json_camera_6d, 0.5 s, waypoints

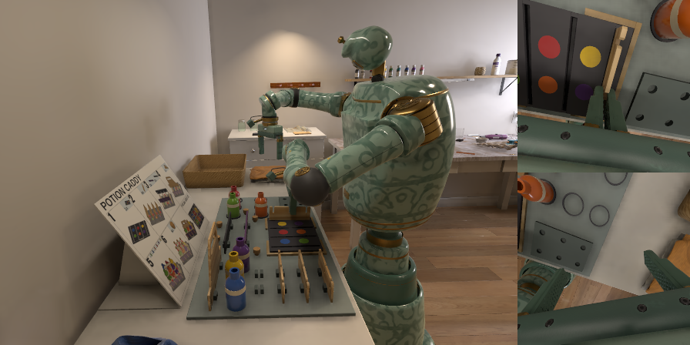R 48 -78 1218, 2 95 30, -58 -23 78, 110. L 120 133 1028, -1 96 30, 0 -30 96, 4. Base. Camera 496, -3 -95 -30
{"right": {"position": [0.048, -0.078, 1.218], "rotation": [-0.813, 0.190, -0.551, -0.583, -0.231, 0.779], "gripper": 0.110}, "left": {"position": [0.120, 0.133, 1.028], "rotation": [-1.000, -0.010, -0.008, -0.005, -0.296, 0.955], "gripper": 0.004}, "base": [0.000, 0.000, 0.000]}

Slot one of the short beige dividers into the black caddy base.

{"right": {"position": [0.048, -0.078, 1.217], "rotation": [-0.815, 0.187, -0.549, -0.580, -0.230, 0.782], "gripper": 0.110}, "left": {"position": [0.119, 0.140, 1.030], "rotation": [-1.000, 0.016, 0.000, -0.005, -0.292, 0.956], "gripper": 0.000}, "base": [0.000, 0.000, 0.000]}
